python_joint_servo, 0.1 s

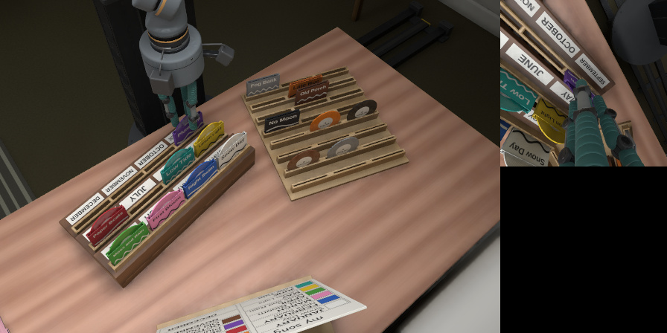R joints 55 -44 45 135 21 1 47, 409 -179 87, 0 1 -100, -98 -19 0, 26. Torso joints 858. Base. Camera 922 -416 764, -43 33 -84, 61 79 0
arm.servo_j([0.963, -0.766, 0.779, 2.350, 0.358, 0.020, 0.818])
arm.gripper.move(0.026)
torso.move(0.858)
base.move(0.000, 0.000, 0.000)

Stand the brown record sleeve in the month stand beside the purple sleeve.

arm.servo_j([0.964, -0.765, 0.779, 2.349, 0.357, 0.020, 0.817])
